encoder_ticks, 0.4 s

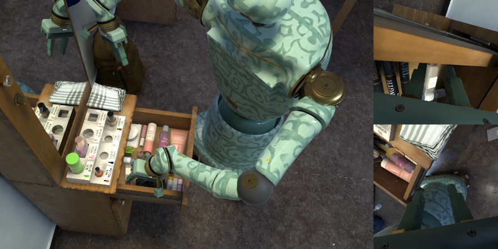R joints 7 72 21 126 139 -115 -105, 408 -346 256, 1 41 -91, -7 -91 -41, 36. L joints 93 15 -110 86 56 -49 -20, 608 -21 58, 43 -34 -84, 65 -53 55, 27. Torso joints 130. Base. Camera 801 358 1133, -39 -35 -85, -75 65 8
2133,2862,2291,3484,3625,738,858,36,3110,2219,792,3026,2684,1489,1823,27,130,0,0,2048

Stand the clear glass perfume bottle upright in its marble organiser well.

2134,2863,2291,3484,3626,739,857,36,3072,2187,796,2953,2654,1502,1836,27,130,0,0,2048
